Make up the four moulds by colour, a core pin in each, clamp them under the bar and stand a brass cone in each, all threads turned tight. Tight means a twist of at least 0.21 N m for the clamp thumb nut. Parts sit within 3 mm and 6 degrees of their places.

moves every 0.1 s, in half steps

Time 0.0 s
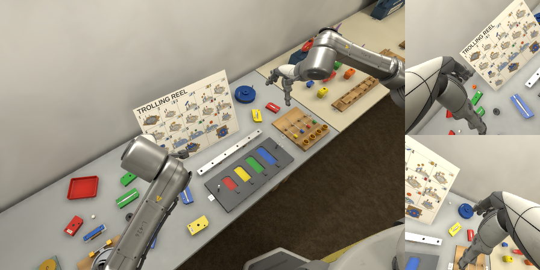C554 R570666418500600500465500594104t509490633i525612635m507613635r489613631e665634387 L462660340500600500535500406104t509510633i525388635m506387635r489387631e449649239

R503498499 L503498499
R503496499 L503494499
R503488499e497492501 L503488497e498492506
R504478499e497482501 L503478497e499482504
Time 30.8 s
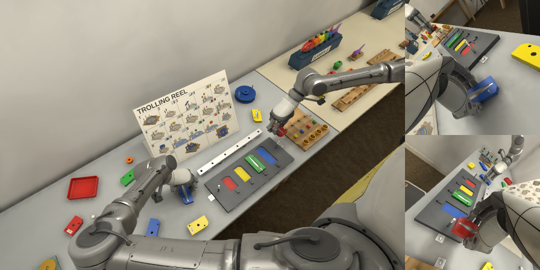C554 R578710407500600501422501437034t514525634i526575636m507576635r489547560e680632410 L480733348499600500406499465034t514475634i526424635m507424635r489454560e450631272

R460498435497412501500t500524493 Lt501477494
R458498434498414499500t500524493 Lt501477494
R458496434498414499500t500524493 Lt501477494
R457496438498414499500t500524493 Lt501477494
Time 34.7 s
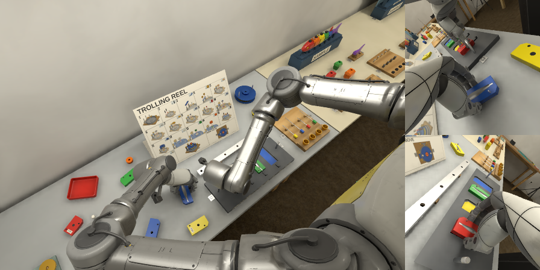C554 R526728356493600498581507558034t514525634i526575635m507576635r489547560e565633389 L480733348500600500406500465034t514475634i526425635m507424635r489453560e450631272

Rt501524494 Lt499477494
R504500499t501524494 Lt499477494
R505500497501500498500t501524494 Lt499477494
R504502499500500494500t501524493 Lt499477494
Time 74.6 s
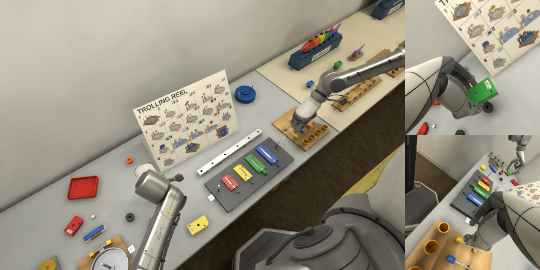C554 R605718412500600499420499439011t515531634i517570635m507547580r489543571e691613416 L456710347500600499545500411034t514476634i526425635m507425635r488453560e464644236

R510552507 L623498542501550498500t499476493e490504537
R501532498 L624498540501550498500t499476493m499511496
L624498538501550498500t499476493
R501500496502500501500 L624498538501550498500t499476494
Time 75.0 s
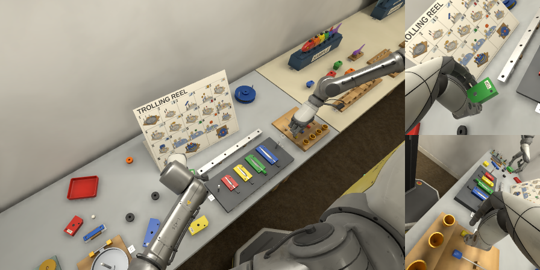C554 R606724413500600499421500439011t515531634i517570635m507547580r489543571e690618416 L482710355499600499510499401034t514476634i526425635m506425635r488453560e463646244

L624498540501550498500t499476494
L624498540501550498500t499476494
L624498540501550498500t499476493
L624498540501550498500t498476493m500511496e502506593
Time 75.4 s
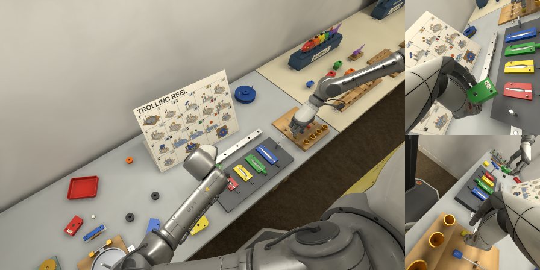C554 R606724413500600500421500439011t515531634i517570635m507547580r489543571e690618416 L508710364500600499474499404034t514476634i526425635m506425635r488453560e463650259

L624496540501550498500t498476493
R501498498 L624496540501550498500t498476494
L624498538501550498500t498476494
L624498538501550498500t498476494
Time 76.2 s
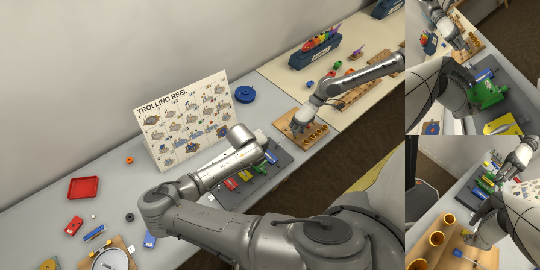C554 R606724413500600500421500439011t515531634i517570635m507547580r489543571e690617416 L553717379500600500422500438034t514476634i526425635m507425635r488453560e473652300

L513552500t498476494
L501532498t498476494
L499512497t497476494
L499502497500500500500t497476493
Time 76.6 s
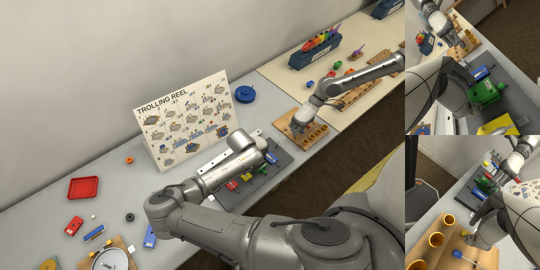C554 R606724413500600500421500439011t515531634i517570635m507547580r489543571e690617416 L554723379500600500421500438034t514476634i526425635m507425635r488453560e476656300

Lt497476493
Lt497476493
Lt497476494i499510498
L499496496t497476494
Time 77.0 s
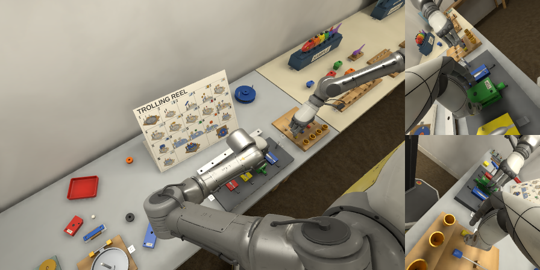C554 R606724413500600500421500439011t515531634i517570635m507547580r489543571e690617416 L554723379500600500421500438034t514476634i526425635m507425635r488453560e476656300

R497496495 L497496495t497476494
Lt497476493i499511497
R497498497 Lt497476493
Lt497476493
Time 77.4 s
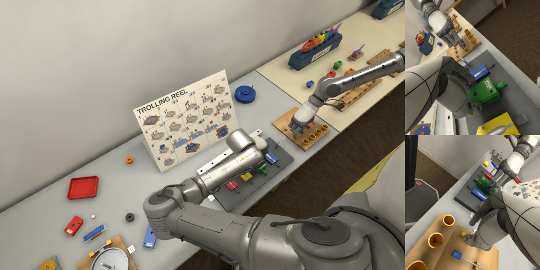C554 R606724413500600500421500439011t515531634i517570635m507547580r489543571e690617416 L554723379500600500421500438034t514476634i526425635m507425635r488453560e476656300

Lt497476493
R501500498 Lt497475493m500512496
R501512498 L501502498t497474492i499511497m500513495
R501524498t500502500i500498500 L501506498t497474492i499512497
R501530496t501504500i500495500 L501510498t497474492
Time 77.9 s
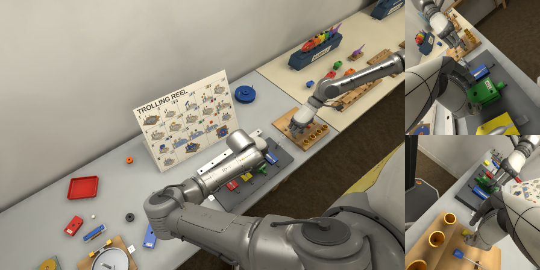C554 R606726413500600500421500439011t515532634i517570636m507547580r489543571e689620416 L554724379500600500421500438034t514476634i526426635m507425635r488453560e476657300

R501528498503502499500t501504500i500495500 L501512498t497474492
R501516496t500504500i500495500 L501510496t497474492i498511497
Rt501504500i501495500 L499506496t497474492
Ri501495500 Lt497474492
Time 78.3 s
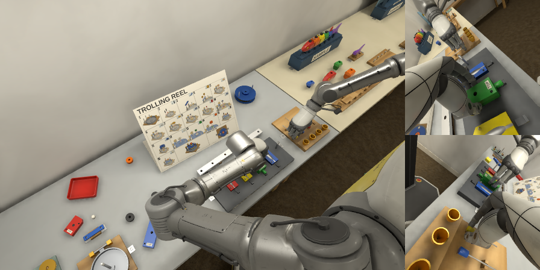C554 R606731413500600500420500440003t516536634i517564636m507547580r489543571e688622416 L554726379500600500421500438034t514476634i526426635m508425635r488453560e477658300

Rt500499500i500497500 L501500498t497474492
Rt501510497i502489496m500500498r500500499 Lt497474493
Rt502520492i503480491m500500496r500500497 Lt497474492
Rt503527489i505475488 Lt497474492
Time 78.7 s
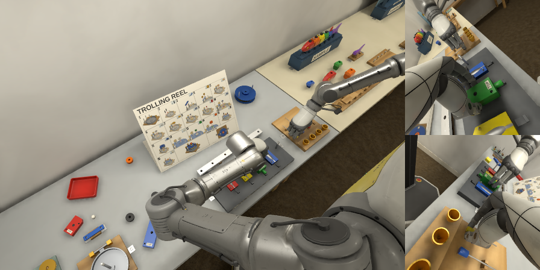C554 R606730413500600500420501440001t516537634i517560635m507547578r489543570e688622416 L554727379500600500421500438034t514476634i526426635m507425635r488453560e477658300

Rt503526489i505477489m500500497r500500497 Lt497473492
Rt503526490i505476489m500500497r500500497 Lt497481496i499508498m499509497
Rt503525490m500500497r500500497 Lt499495499i500502499m500503499
Rt503525490m500500497r500500497 Lt500501500i500499500m500499500
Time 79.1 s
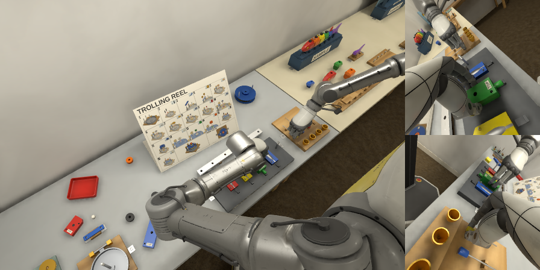C554 R606730413500600500420501440000t517538634i517560635m507548574r489543566e688622416 L554727379500600500421500438036t514477634i526425635m507425635r488453560e477658300

Rt503526490m500500497r500501497
R499494497t503526490m500500497r500501497 Li500499500m500499500
R499478497t503526490m500500497r500501497 L499498496t500501500i500499500m500499500
R497458495t503525490m500500497r500501498 L499492496t500503500i500497500m500497500
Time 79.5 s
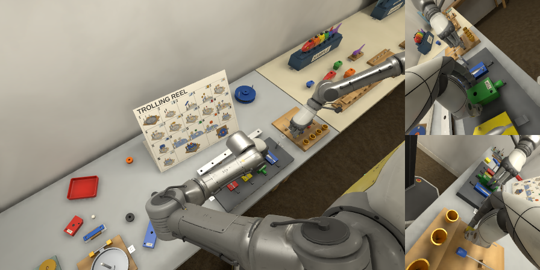C554 R606728413500600501420501440000t517538634i517561635m507548570r489545562e688621416 L554726379500600500421500438039t514479634i526423635m507423635r488453560e477658300

R491432489t503525490m500501497 L499476497i500497500m500497500
R481418479t503525490r500502499e504450506 L496458494500502500500i500497500r500501502
R457428457t503525490e488470511 L487434483500510500500t500502500i500495500m500496500r500502505
R435448433t503525490 L471426466500522500500r501503507
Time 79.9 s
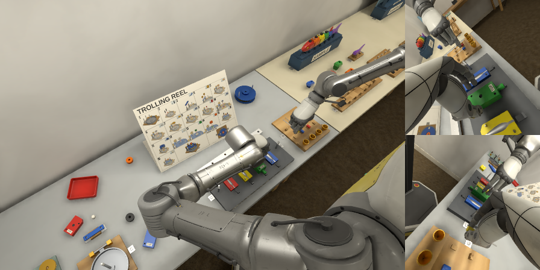C554 R599713407501600501420501440000t517538634i517561635m507549568r489547560e690612417 L552716377500600500418500443047t513481634i526418635m507418635r489455564e473652300

R421472420t503525490 L446446441498544499500r501502507
R412490413t503525490 L426474417498562499500i499499500m499499500r500501505
R411498411t503525490 L414490407498568499500r500500503
R413500411499500502500t503525490 L413496405498570499500r500500502
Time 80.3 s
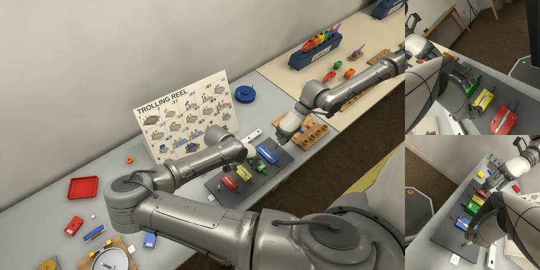C554 R581711389501600501420501440000t517538634i517561635m507549568r489547560e680624420 L536711360499600501401500483049t513482634i525416635m507417635r489457570e460629297

R413500411t503525490 L415498406498570499500
R413498411t503525490 L417498404498570499500
R413498411t503525490 L415498404496572499500
R414500414t503525490 L415500404496572501500
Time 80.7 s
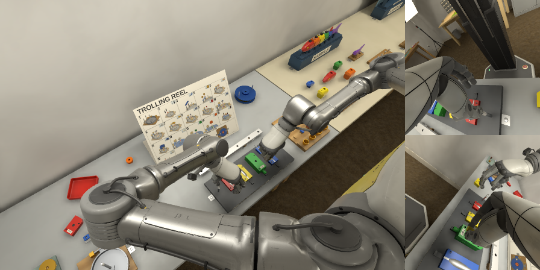C554 R561711370501600500420501440000t517538634i517561635m507549568r489547560e662643419 L518711340501600501406500535049t513482634i525416635m507417635r489457571e455619288

R417508419t503525490 L415500406497570501500
R428522429t503525490 L417502406497570501500e490470474
R453546449t503525490 L418508409497568501500e491474474
R479564472t503525490 L428520418497562503500
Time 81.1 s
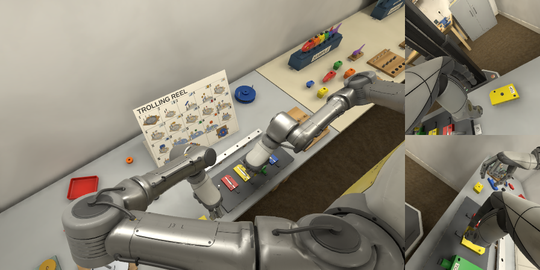C554 R548718357501600500420501440000t517538634i517561635m507549568r489547560e645657413 L499712320501600501435500576049t513482634i525416635m507417635r489457571e452613280

R497560491t503525490 L453546443497542503500
R503542499t503525490 L476564469497524501500
R504522501t503525490 L491562489
Rt503526490 L497544497
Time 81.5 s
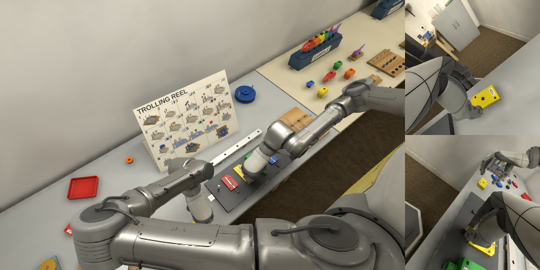C554 R547726357500600500420501440000t517538634i517561635m507549568r489547560e645663409 L494724315501600500447501585049t513482634i525416635m507417635r489457571e453619278

Rt503526490 L501522498
Rt503525490
Rt503525490
Rt503525490
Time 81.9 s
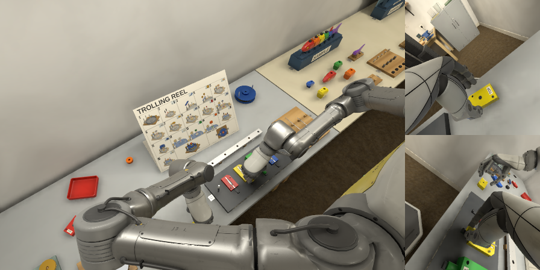C554 R547726357500600500420500440000t517538634i517561635m507549568r489547560e645663409 L494726314501600500447500585049t513482634i525416635m507417635r489457571e453621279

Rt503525490
Rt503525490
R504500501t503525489 L504498501
R504500501t503526489 L506498502
Rt503525490 L504498501
Rt503525490
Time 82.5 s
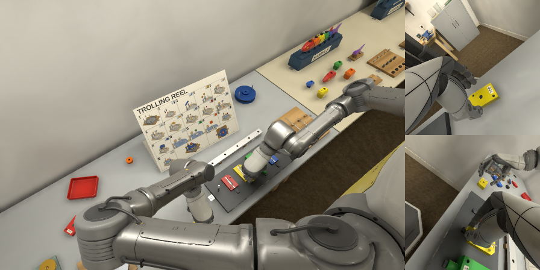C554 R548726357500600500420500440000t517538634i517561635m507549568r489547560e645662409 L494726315501600500447500585049t513482634i525416635m507417635r489457571e453622279

Rt503525490
Rt503525490
R502502501498496499500t503525490 L503506499
R500506500495490496500t503525490 L503518499499500502500
R497508501492488493500t503525490 L501528498t500497500i500503500m500503500
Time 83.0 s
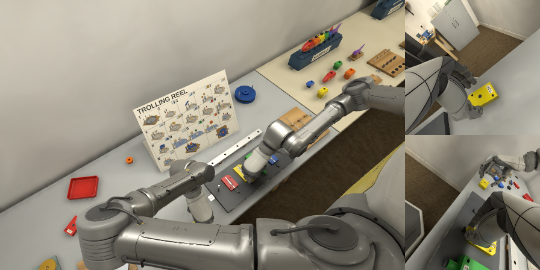C554 R548727357501600499422500437000t517538634i517561635m507549568r489547560e643661411 L495728315500600500447500585049t513482634i525416635m507417635r489457571e454623280

R497506501492492493500t503525490 L501530498t501495500i500504500m500505500
R500506500494502494500t503525490 L503524499i500504500
R503502499495510496500t503525490 L503510497502502501500t501496500i500504500m500504500
R504500499495514496500t503525490 Lt500497500i500504500m500504500
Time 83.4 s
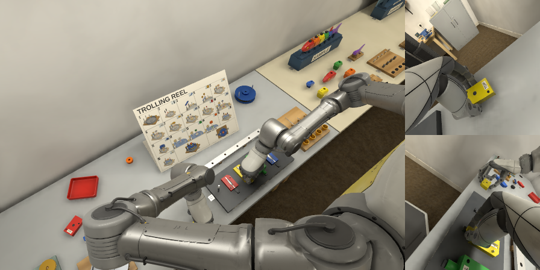C554 R547728357506600493422500437000t517538634i517561635m507549568r489547560e641659412 L494733315500600500448500585039t514477634i525421635m506422635r489457571e455627280

R502498501495514496500t503525490 Lt500497500i500504500m500505500
R502500501495514496500t503525490 Lt500502500i500504500m501500500
R502500501495514496500t503525490 Lt500495499i500501500m500502499
R502502501t503525490 L502498501t501484497i500505499m500506498r500500498
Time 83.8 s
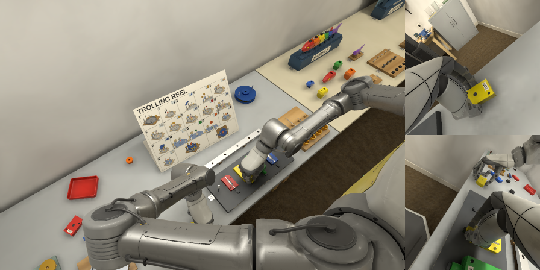C554 R547728357508599489416500445000t517538634i517561635m507549568r489547560e643661410 L494733315500600500448500585038t514478634i525424635m507424635r489457571e455626280

R503502499500498500500t503525490 Lt502474493i499509497m499511496r500500497
R503502499502494501500t503525490 Lt502473493i499512497m499513496r500500497
Rt503525490 Lt502474493i498513497m499514496r500500497
Rt503525490 Lt502475493r500500497
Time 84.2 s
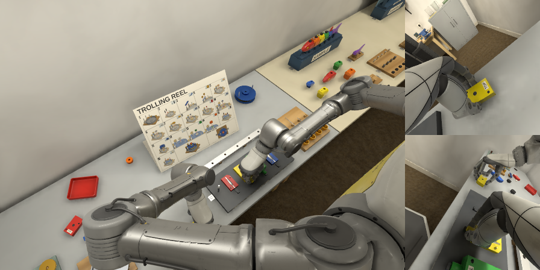C554 R547729358508599489417501444000t517538634i517561635m507549568r489547560e642661411 L494733315500600500448500585034t514475634i525424635m506424635r489457567e455627280

Rt503525490 Lt502474493r500500497
Rt503525490 Lt502474493r500499497
Rt501513495i502487495 Lt502475493r500499497
Rt500499500i500499500 Lt502475493i499512497r500499497
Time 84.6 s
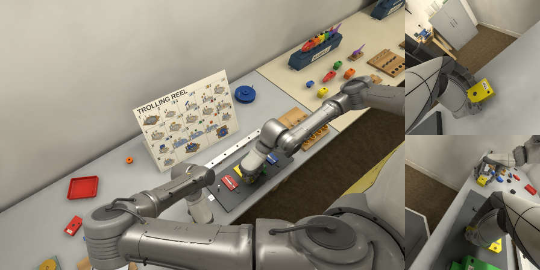C554 R547729358508599489417501444000t517538634i517561635m507549568r489547560e642661411 L494733315500600500448500585034t514475634i525424635m506425635r489456563e455626280

Ri500501500 Lt501476493m500512495
Lt501476493r500499498
Rt500501500i500501500 Lt501476494m500512496
Rt500500499 Lt501476493r500498499
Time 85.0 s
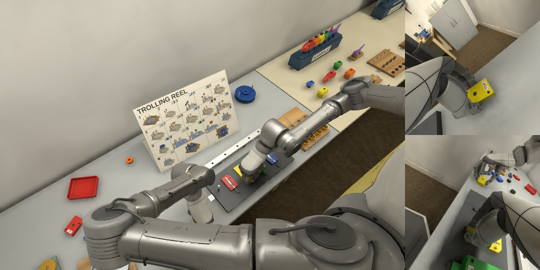C554 R547729358508599489417501444004t516536634i517563636m507549568r489547560e642661411 L494733315500600500448500585034t514475634i525424635m506425635r489455561e455626280

Rt499496499i499505499m500500501 L503488499t501476493i499511497
R503496499t499493500i499508499m500501504r500498505 L503470499t501476493
R503484499t499495501i499507500m500499507r500497507 L504444501500498500500t501477494e490462497
R503466499t500498501i500503501m500496506r500497507 L506418506500494500500t501477494e489446496
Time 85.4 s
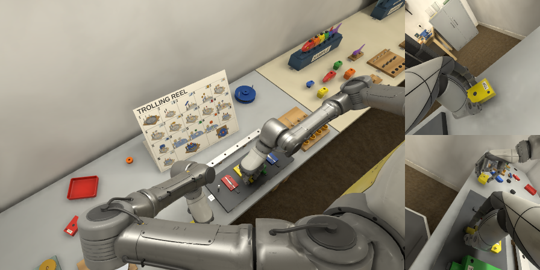C554 R547728358508599489417501444013t515530634i516570635m507549572r489545565e643660411 L495727315500600500448500585034t514475634i525424635m507424635r489453560e454622279

R507444504m499499506r500499506 L520410523500478500500t501477494e490450497
R519422514501500503500t500501500i500499500m499500505 L542422547498456499500t501477494e495462509
R542426534 L562446568498438499500t501477494
R570450562501498503500m500500502r500500501 L575474587500424500500t501477494
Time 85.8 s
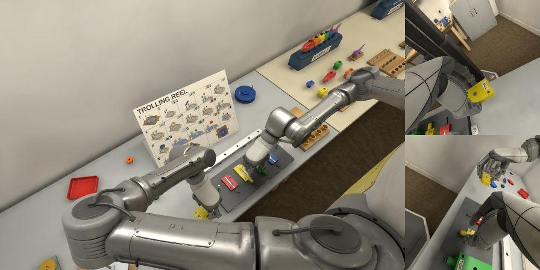C554 R551714361507599490417500444012t515531634i517570636m506547579r489544571e648652416 L502711324499600500425499567034t514475634i525424635m507424635r489453560e452614280

R590476579503496503500m500500502 L583492596500416500500t500477494
R597492585504498501500 L587498597501412498500t500477494e510526528
R597498585504498501500 L585500594503412499500t500476494
R597500585504498501500 L583500594503412499500t500476494
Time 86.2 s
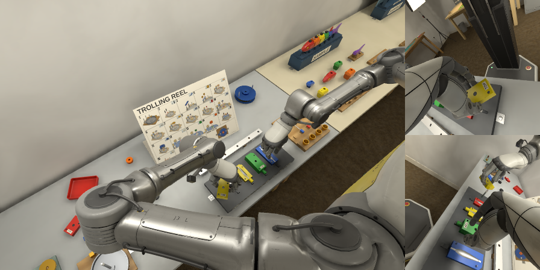C554 R571711380505600493418500443011t515531634i517570636m507547580r489543571e669635420 L520710345498600499400499510034t514475634i525425635m507425635r489453560e454618286

R597500585504498501500 L581500593503412499500t500476493
R596500587506496502500 L583502594504412499500t500476493
R594498587505496504500 L574516578505426497500t500476493
R595498585504498501500 L552544554505448497500t500477494
